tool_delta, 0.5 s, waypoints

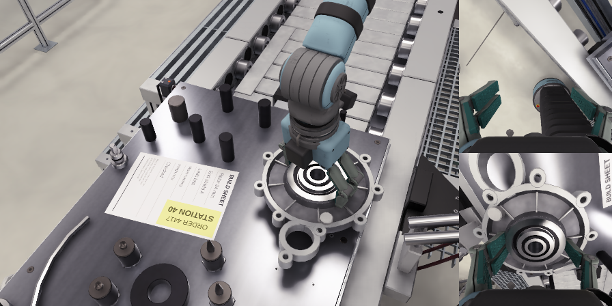R 103 521 382, 13 99 11, -71 1 71, 99. L 13 527 -280, 0 100 0, -31 0 95, 120. Camera 1480, -6 76 65, 100 8 0

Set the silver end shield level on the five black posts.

R490526450499500500490 L499499500500500500500
